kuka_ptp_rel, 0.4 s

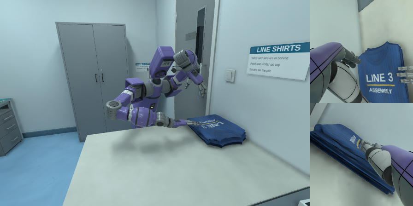R joints 111 55 -96 114 109 -19 -36, 485 -26 837, 13 41 -90, 28 86 43, 30, tips 55 104 74, 27 143 97, 4 153 102, -18 145 98. L joints 161 1 -99 65 97 -115 61, 512 15 1128, -34 37 -86, -92 -30 24, 96, tips 15 12 123, 21 -106 124, 4 -106 126, -12 -107 121. Torso joints 314. Base. Camera 1126 -679 1334, -80 52 -30, 55 83 -2

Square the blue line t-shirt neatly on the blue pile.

R: PTP_REL {A1 -3.34, A2 -7.33, A3 4.05, A4 -10.29, A5 4.09, A6 -2.82, A7 -5.61}
R: GRIP(29.2)
L: PTP_REL {A1 -0.07, A2 -0.01, A3 -0.02, A4 0.08, A5 0.01, A6 0.03, A7 0.09}
